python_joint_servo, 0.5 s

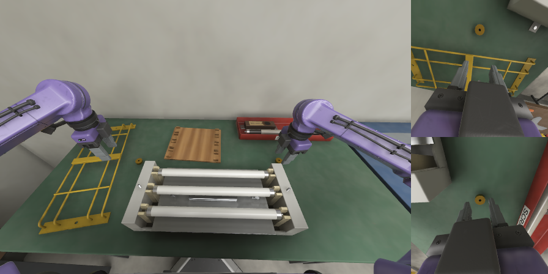R joints 106 70 83 112 -44 -116 -16, 460 -305 42, 1 0 -100, 99 12 1, 42. L joints 127 74 70 112 -31 -125 -2, 439 342 104, 0 0 -100, -99 -12 0, 50. Torso joints 626. Base. Head 0 46. Camera 131 0 489, 70 0 -72, 0 -100 0
right.servo_j([1.842, 1.223, 1.447, 1.962, -0.761, -2.028, -0.273])
right.gripper.move(0.042)
left.servo_j([2.216, 1.297, 1.218, 1.952, -0.545, -2.185, -0.037])
left.gripper.move(0.050)
torso.move(0.626)
base.move(0.000, 0.000, 0.000)
head.move(-0.001, 0.799)

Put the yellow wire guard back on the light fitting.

right.servo_j([1.842, 1.224, 1.447, 1.962, -0.762, -2.028, -0.274])
left.servo_j([2.164, 1.402, 1.175, 1.810, -0.693, -2.150, -0.279])
head.move(-0.003, 0.800)
